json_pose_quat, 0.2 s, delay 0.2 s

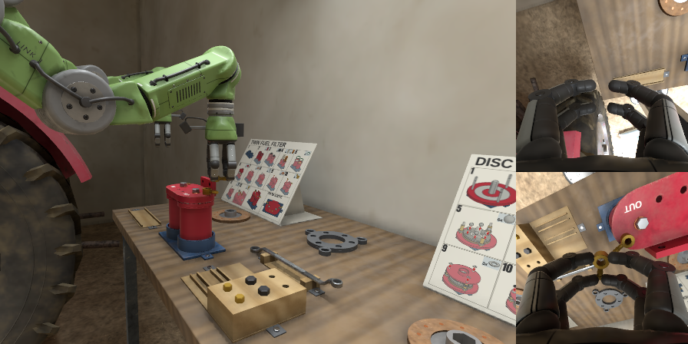R 507 -93 988, 1 2 -100, 32 95 2, 16, tips 18 -17 130, 18 15 130, -18 6 131, -18 -13 131. L 529 458 1032, 0 0 -100, -24 -97 0, 15, tips 19 15 131, 18 -16 131, -18 -15 131, -18 16 131. Base. Camera 195 -734 1109, 54 83 -14, 84 -54 2
{"right": {"position": [0.507, -0.093, 0.988], "rotation": [0.004, 0.164, 0.986, 0.012], "gripper": 0.016, "thumb": [0.018, -0.017, 0.130], "index": [0.018, 0.015, 0.130], "middle": [-0.018, 0.006, 0.131], "ring": [-0.018, -0.013, 0.131]}, "left": {"position": [0.529, 0.458, 1.032], "rotation": [0.002, 0.993, -0.119, -0.002], "gripper": 0.015, "thumb": [0.019, 0.015, 0.131], "index": [0.018, -0.016, 0.131], "middle": [-0.018, -0.015, 0.131], "ring": [-0.018, 0.016, 0.131]}, "base": [0.000, 0.000, 0.000]}

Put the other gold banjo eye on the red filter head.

{"right": {"position": [0.506, -0.006, 0.997], "rotation": [0.014, -0.134, 0.991, 0.022], "gripper": 0.001, "thumb": [0.018, -0.013, 0.128], "index": [0.018, 0.010, 0.128], "middle": [-0.018, -0.001, 0.127], "ring": [-0.018, -0.007, 0.129]}, "left": {"thumb": [0.019, 0.016, 0.131]}}
